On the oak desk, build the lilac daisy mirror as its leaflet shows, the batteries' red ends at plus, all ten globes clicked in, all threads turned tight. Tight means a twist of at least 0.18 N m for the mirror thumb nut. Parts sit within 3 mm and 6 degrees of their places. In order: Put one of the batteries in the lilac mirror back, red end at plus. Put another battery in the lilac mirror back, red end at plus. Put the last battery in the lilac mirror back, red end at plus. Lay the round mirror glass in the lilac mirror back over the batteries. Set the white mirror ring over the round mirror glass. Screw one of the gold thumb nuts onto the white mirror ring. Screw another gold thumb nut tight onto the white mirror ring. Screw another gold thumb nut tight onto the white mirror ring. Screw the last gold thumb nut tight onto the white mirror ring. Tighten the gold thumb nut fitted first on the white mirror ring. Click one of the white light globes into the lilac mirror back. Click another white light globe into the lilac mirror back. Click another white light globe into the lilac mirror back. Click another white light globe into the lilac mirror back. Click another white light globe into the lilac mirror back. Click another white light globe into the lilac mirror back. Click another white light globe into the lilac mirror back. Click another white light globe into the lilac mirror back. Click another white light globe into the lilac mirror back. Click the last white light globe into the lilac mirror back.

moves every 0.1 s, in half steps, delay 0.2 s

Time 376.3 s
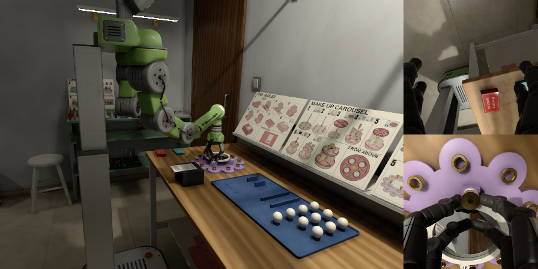C515 R523618586500600499408500539019t518483646i518518646m482505642r482494642e479568523 L417596676500600500599500510126t518574647i518426647m482426647r482574647e412556602

R508496481500620500500
R504496479500620500500
R500496480500620500500t501516493
R497496480500622500500i500477490m500491495r500509495
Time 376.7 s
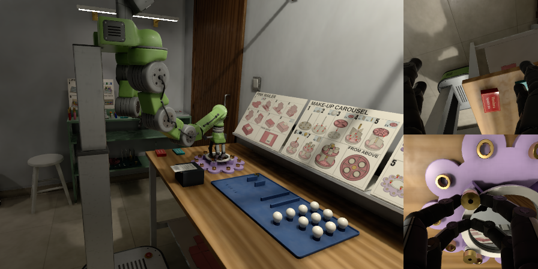C515 R526618583500600500469500595019t518483646i518518646m482505642r482494642e480570522 L417596676500600500599500510126t518574647i518426647m482426647r482574647e412556602

R493496480500622500500m500491496r500508496
R490496483500620500500t500515494i500478491
R486496485501618502500
R484496489501614502500
